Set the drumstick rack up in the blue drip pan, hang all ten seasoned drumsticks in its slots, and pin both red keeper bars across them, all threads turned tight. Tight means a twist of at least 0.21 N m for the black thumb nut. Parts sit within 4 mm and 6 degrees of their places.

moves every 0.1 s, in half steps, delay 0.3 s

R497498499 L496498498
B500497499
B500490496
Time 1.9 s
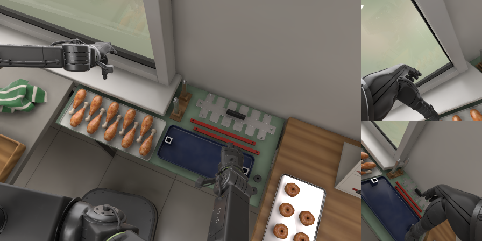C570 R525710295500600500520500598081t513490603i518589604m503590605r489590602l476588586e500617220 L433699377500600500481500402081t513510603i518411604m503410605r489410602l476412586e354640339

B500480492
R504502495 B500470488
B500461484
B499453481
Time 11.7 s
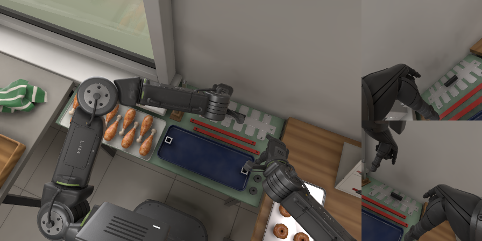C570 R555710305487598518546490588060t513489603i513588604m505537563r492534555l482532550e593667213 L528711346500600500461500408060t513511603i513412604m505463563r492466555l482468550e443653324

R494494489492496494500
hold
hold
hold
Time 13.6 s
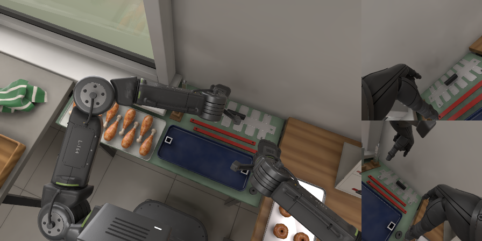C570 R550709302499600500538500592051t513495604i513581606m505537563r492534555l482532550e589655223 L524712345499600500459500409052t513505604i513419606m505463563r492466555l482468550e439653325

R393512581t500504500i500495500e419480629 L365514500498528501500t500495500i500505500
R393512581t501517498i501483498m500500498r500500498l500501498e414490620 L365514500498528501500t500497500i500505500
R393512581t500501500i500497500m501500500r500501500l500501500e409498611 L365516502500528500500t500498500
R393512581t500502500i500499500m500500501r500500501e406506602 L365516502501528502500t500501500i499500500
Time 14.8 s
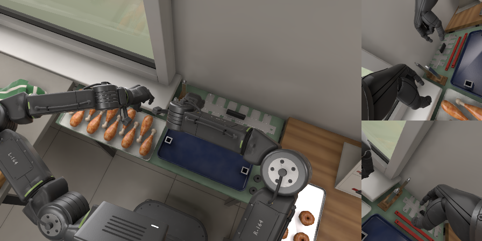C570 R500715341501600499538501592020t513517604i513562606m505537562r492534555l482533550e547649278 L461720348500600500423501436017t513482604i513441605m505463562r491466555l482467550e368668311

R495544548e481576524
Re489542512
hold
hold
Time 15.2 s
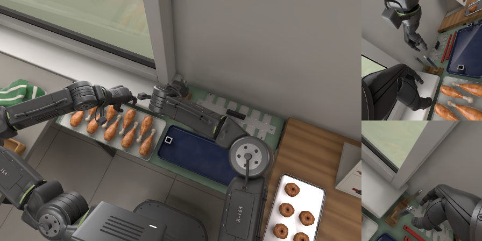C570 R487723358500600499538501592020t513517604i513562606m505537562r492534555l482533550e535662288 L445722348501600500416501446022t513485604i513436605m505463563r492466556l482467550e359674302

hold
hold
hold
hold
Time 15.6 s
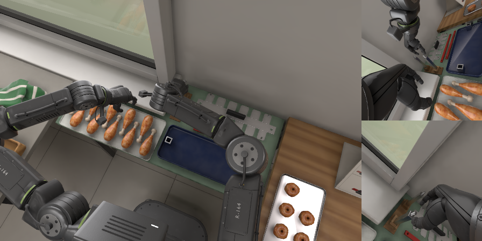C570 R487726361500600500538500592020t513517604i513562606m505537562r492534555l482533550e534667289 L445722348500600500415500447022t513485604i513436605m505463563r492466556l482467550e359675302

R501498497
hold
hold
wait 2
R505498496 L501498496
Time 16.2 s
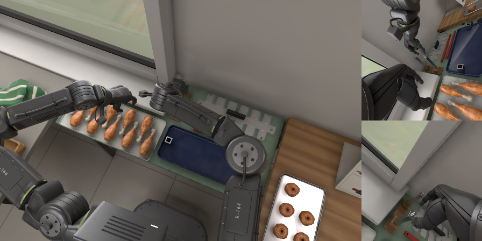C570 R487726361500600500538500592020t513517604i513562606m505537562r492534555l482533550e534667289 L445722348500600500415500447022t513485604i513436605m505463563r492466556l482467550e359675302

hold
L501496496
hold
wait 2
R501518497e501524504
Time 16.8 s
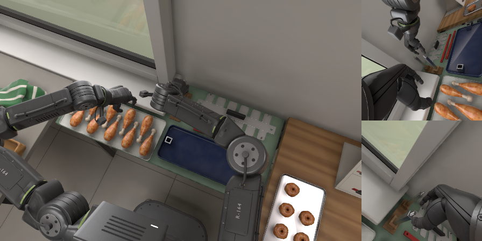C570 R487726361500600500538500592020t513517604i513562606m505537562r492534555l482533550e535667289 L445722348500600500415500447022t513485604i513436605m505463563r492466556l482467550e359675302

R502536495e504548507
R503548497e506560506
R503548497e506560504
R501540497e501552504
R501534496e503544501
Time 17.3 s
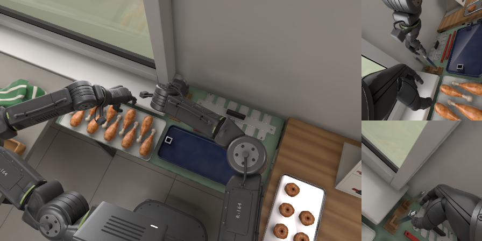C570 R487729361500600500538500592020t513517604i513562606m505537562r492534555l482533550e535670289 L445722348500600500415500447022t513485604i513436605m505463563r492466556l482467550e359675302

R501520496
hold
R501504497
hold
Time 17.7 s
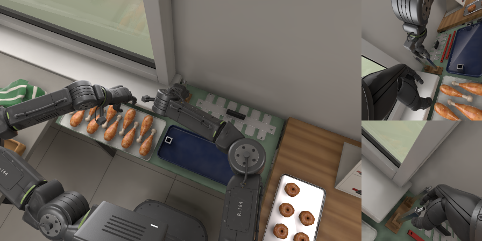C570 R488735361500600500538500592020t513517604i513562606m505537562r492534555l482533550e536679290 L445722348500600500415500447022t513485604i513436605m505463563r492466556l482467550e359675302

hold
hold
Rt500506500i500494500
hold
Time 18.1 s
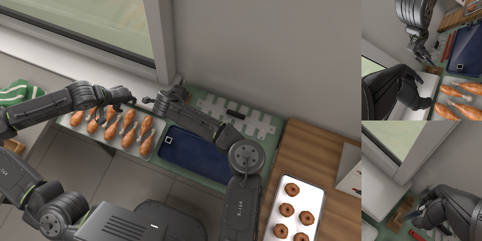C570 R488738361500600500538500592020t513517604i513562606m505537562r492534555l482533550e536681290 L445722348500600500415500447022t513485604i513436605m505463563r492466556l482467550e359675302

Ri500494500
Rt499504500i500494500
Rt499504500i500494500
Rt500504500i501494500
Rt500504500i501493500
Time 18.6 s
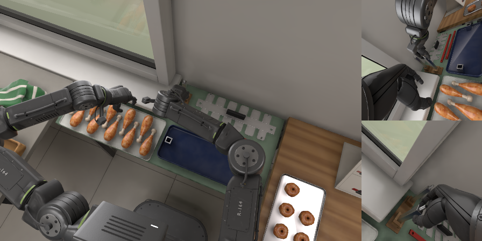C570 R488738361500600500538500592012t513522604i513557606m505537562r492534555l482533550e536681290 L445722348500600500415500447022t513485604i513436605m505463563r492466556l482467550e359675302

Rt500501500i500497499
Rt501506498i501493497m500500499r500500499l501500499
Rt502511497i502490496m500500497r500500497l501500498
Rt502513496i502488496
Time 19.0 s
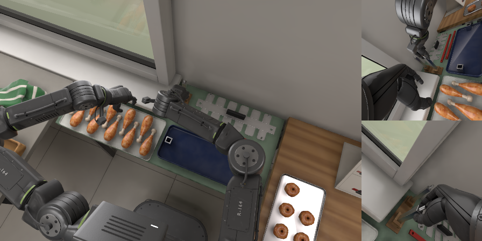C570 R488738361500600500538500592006t512525605i513551606m505537562r492534555l482533550e536681290 L445722348500600500415500447022t513485604i513436605m505463563r492466556l482467550e359675302

Ri502489496m500500497l500500498
Rt501513496i502488496m500500497r500500498l500500498
Rt501512496r500500498
Rm500500497r500500498l501500498
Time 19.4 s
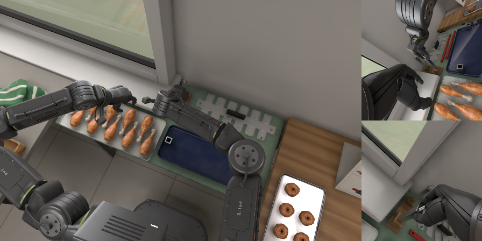C570 R488738361500600500538500592005t513526604i513550605m505537560r492534553l482533549e536681290 L445722348500600500415500447022t513485604i513436605m505463563r492466556l482467550e359675302

hold
Rm500500497r500500498l500500498
hold
R501494497 Lt500498500i500502500
R501474497m500501498r500501498l500501498 Lt500495500i500504500m500500499r500500499l500500499
R501450497 Lt501485498i501513498m500500498r500500498l501500498
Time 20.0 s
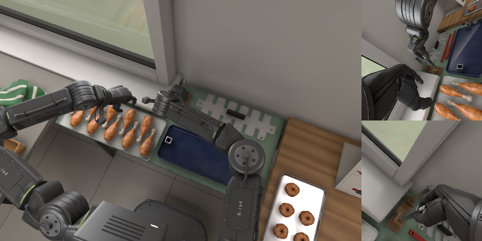C570 R488738361500600500538500592005t513526604i514550606m506537556r492534550l483533546e536681290 L445722348500600500415500447022t513485604i513436605m505463563r492466556l482467550e359675302

R502422495 Lt500498500i500502500m500500499r500500499l501500500
R507406489e507448496 Lt500504501i500497501m500500501r500500501
R529412469r499501499l500501500e534426482 Li499494501r500500501
R557432445e562406464
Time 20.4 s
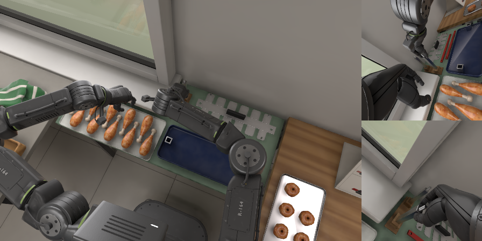C570 R488735361500600500538500592005t513526604i514550606m506538553r492534548l482534543e537679290 L445722348500600500415500447014t513479604i513441605m505463562r492466555l482467549e359675302

R581460422e580402449
R597482407e585402435
R604494401e584410425
R605500400e582426419 L506498500500498500500
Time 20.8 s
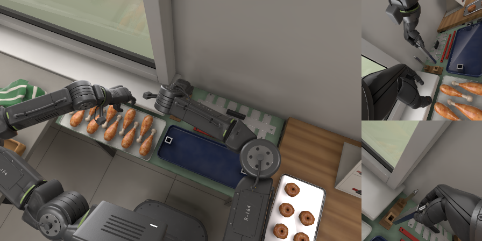C570 R493720356500600501538499592005t513526604i514550606m506538553r491535547l482535543e542668287 L445722348500600500415500447019t513483605i513439605m505463562r492466555l483467550e359675302

R607500398e587452415 L534496512500488500500
R607500398e593474409 L567492528500476500500
R607502398e594492404 L600488544500466500500
R607504398e591500395 L619484552500460500500
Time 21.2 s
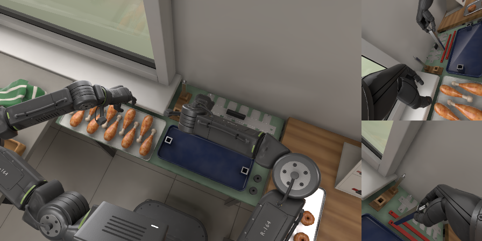C570 R507719342500600501538499592005t513526604i514550606m506538553r491535547l482535543e556653275 L445722348500600500416500446019t513483605i513439605m505463562r492466555l483467550e359675302

R605502399 L629484555502456499500
R603502399 L631484555502454499500
R601502400 L631482556504454499500e652456568
R598502403 L630486559504456499500e657466556
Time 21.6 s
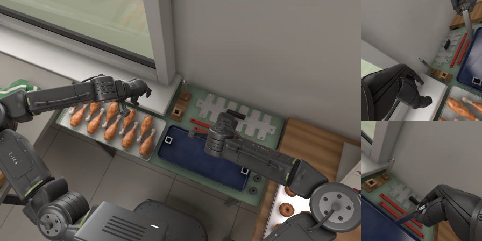C570 R527719324500600501538499592005t513526604i514550606m506538553r491535547l482535543e572650259 L461720355500600499427499431019t513483605i513439605m505463562r492466555l483467550e371667313

R585502416t502512497r500501500e553546378 L623500568504458499500e655484544
R569504430497500499500 L606520576502464499500e643508536
R550504449 L575540578502472499500e615528526
R533504466 L544550574e580538519
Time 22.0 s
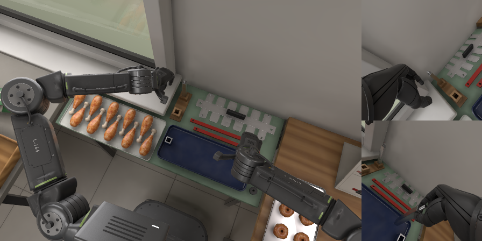C570 R544719308500600501538499592005t513526604i514550606m506538553r491535547l482535543e586653237 L483718365500600499447499415019t513483605i513439605m505463562r492466555l483467550e395659325

R516502480 L517540551504492499500e544530510
R507504489 L503522527
R501506496
R499506496
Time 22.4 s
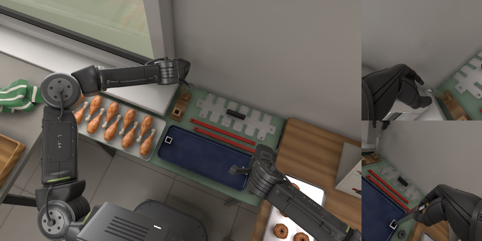C570 R553720300500600500538500592005t513526604i514550606m506538553r491536547l482535543e591660222 L495724378499600498460498408019t513483605i513439605m505463562r492466555l483467550e415662330

R497506499
R497506499
R497506499
R497504499
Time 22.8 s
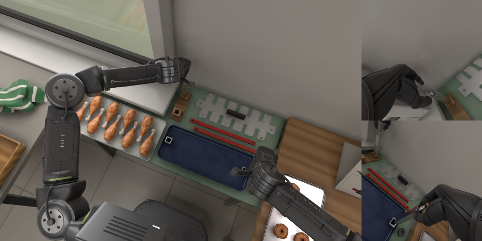C570 R553721299500600500538500592005t513526604i514550606m506538553r491536547l482535543e592662220 L496726380500600500461500408019t513483605i513439605m505463562r492466555l483467550e418663331

R499504498
hold
R499502498
hold
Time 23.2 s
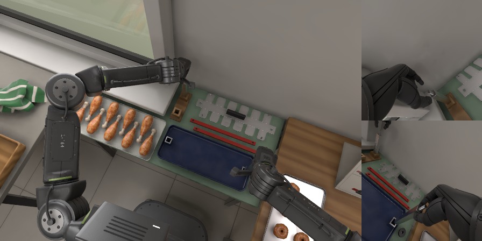C570 R553723299500600500538500592005t513526604i514550606m506538553r491536547l482535543e592662220 L496726380500600500461500408019t513483605i513439605m505463562r492466555l483467550e418663331

R497498499
hold
hold
hold
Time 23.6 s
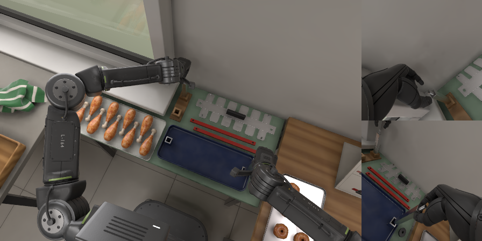C570 R553723299500600500538500592005t513526604i514550606m506538553r491536547l482535543e592662221 L496726380500600500461500408019t513483605i513439605m505463562r492466555l483467550e418663331

Rt503512496
hold
hold
hold
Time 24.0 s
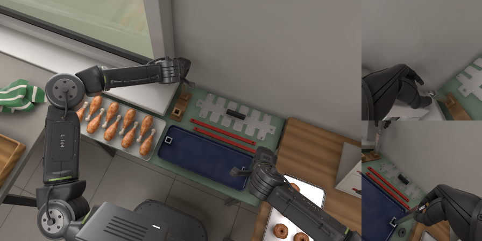C570 R553723299500600500538500592005t513526604i514550606m506538553r491536547l482535543e592662221 L496726380500600500461500408019t513483605i513439605m505463562r492466555l483467550e418663331

hold
R496498499 L496498499
hold
hold
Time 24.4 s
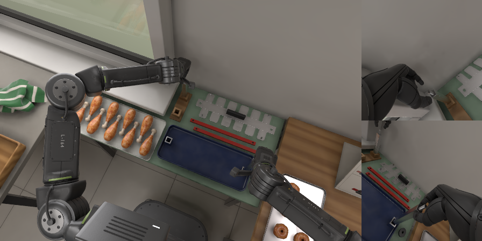C570 R553723299500600500538500592005t515526604i514550606m506538553r491536547l482535543e592662221 L496726380500600500461500408019t513483605i513439605m505463562r492466555l483467550e418663331

Rt500511496
hold
hold
R497500499
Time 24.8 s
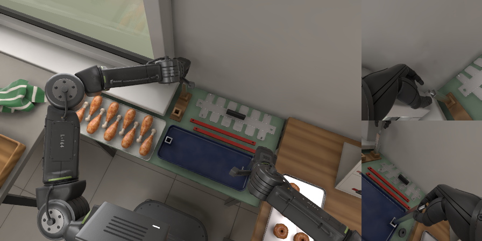C570 R553723299501600500538500592005t515526604i514550606m506538553r491536547l482535543e592662221 L495726380500600500461500408019t513483605i513439605m505463562r492466555l483467550e417663331

R499506498
R499510498
R501512497
R501512497
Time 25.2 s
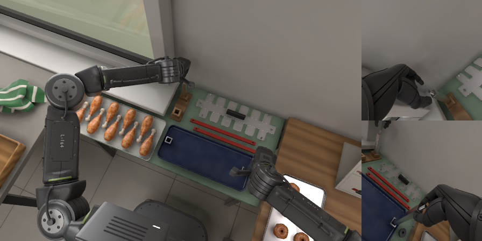C570 R553723299500600500538500592005t514526604i514550606m506538553r491536547l482535543e592662221 L495726380500600500461500408019t513483605i513439605m505463562r492466555l483467550e417663331

R499512498
R499512498
R499512498
R499514498e502514506
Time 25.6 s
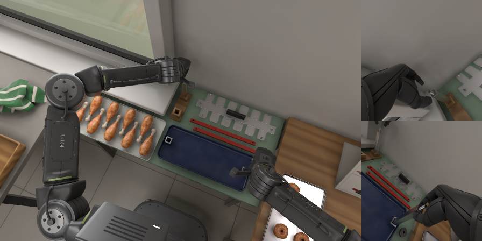C570 R553726299500600500538500592005t514526604i514550606m506538553r491536547l482535543e592663221 L495726380500600500461500408019t513483605i513439605m505463562r492466555l483467550e417663331

R499514498e502516506
R497514499e501514508
R497512499e502512506
R497498499e501500502
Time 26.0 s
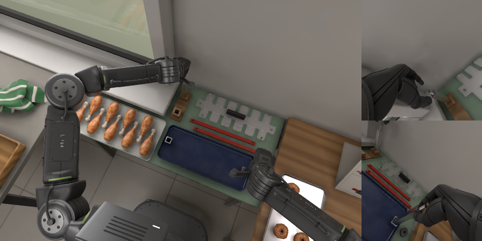C570 R553728299501600500538500592005t514526604i514550606m506538553r491536547l482535543e592664222 L495726380500600500461500408019t513483605i513439605m505463562r492466555l483467550e417663331

hold
hold
hold
R499498498
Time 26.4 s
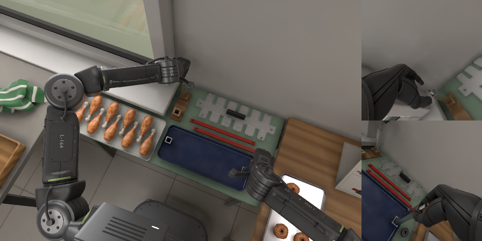C570 R553729299501600500538500592005t514526604i514550606m506538553r491536547l482535543e593666222 L495726380500600500461500408019t513483605i513439605m505463562r492466555l483467550e417663331

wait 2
R499490498
R497480499
R497472499
R497468499
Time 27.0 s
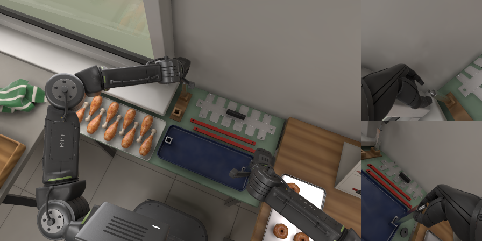C570 R553729299500600500538500592005t514526604i514550606m506538553r491536547l482535543e593666222 L495726380500600500461500408019t513483605i513439605m505463562r492466555l483467550e417663331

R497474499
hold
hold
Rt499511497i501487495
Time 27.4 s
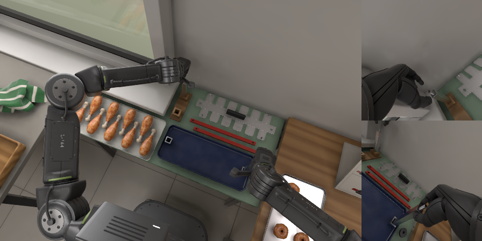C570 R553725300500600500538500592005t514526604i514550606m506538553r491536547l482535543e593665221 L495726380500600500461500408019t513483605i513439605m505463562r492466555l483467550e417663331

hold
hold
hold
R499500498t502512497i502488496
